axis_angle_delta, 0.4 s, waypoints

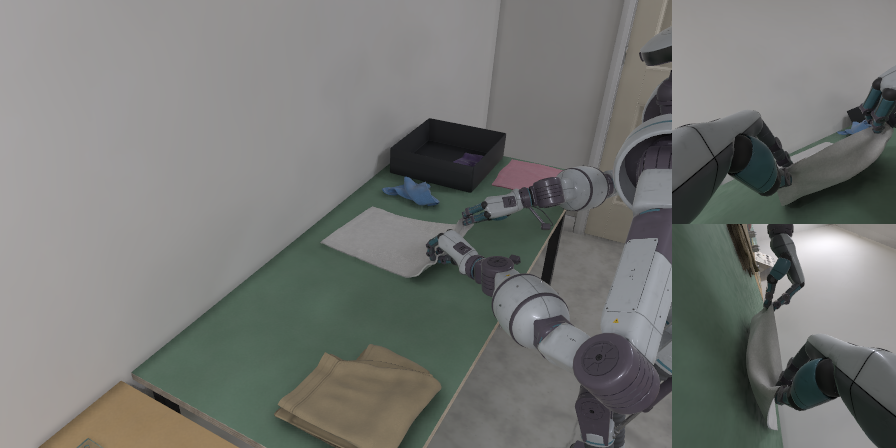R 564 -17 918, 78 -5 -62, 36 85 39, 0, tips 23 52 154, 30 70 156, 8 63 155. L 561 227 927, 59 -38 -71, -73 12 -67, 0, tips 19 -45 154, 30 -62 155, 4 -60 154. Base. Camera 24 1566 1905, 47 -71 -52, -84 -54 -2

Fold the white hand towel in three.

right position: -0.8 -0.2 -1.0; rotation: -0.38 -0.38 -0.84 1.4; gripper: 0.0; thumb: 0.2 4.0 -1.9; index: -0.1 -2.9 -1.3; middle: 0.0 -1.3 -0.7
left position: -0.9 0.3 -1.1; rotation: -0.11 -0.96 0.25 0.6; gripper: 0.0; thumb: 0.7 -4.0 -1.8; index: -0.2 2.5 -1.2; middle: 0.3 1.1 -0.6
base: 0.0 0.0 0.0
